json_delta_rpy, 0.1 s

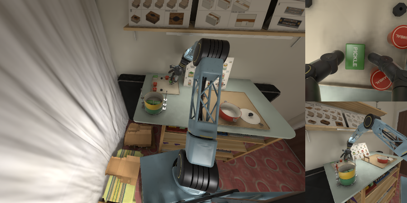R 846 -168 49, 7 35 -94, 98 -21 0, 44, tips 0 -34 176, 30 125 157, 0 33 179, -30 122 159. Base. Camera 18 189 696, 66 -12 -74, -18 -98 0

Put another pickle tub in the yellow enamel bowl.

{"arm": {"position": {"x": -0.2, "y": 0.0, "z": -0.6}}}
